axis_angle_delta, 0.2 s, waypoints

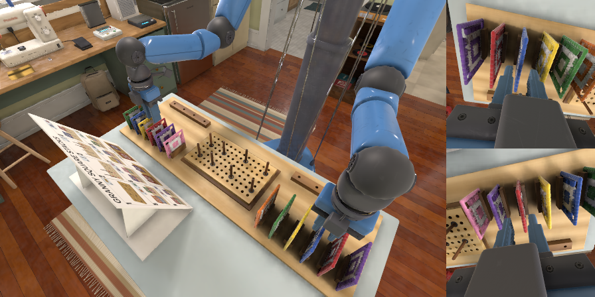R 619 -277 138, 0 0 -100, 0 -100 0, 25. L 621 334 149, 0 0 -100, 0 -100 0, 25. Base. Camera 891 278 634, -48 -43 -77, -64 76 -2

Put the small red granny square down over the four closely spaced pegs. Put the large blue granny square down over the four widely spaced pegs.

right position: 0.2 -0.4 -0.9; rotation: -0.79 0.61 -0.03 0.4
left position: 0.0 0.0 0.0
base: 0.0 0.0 0.0
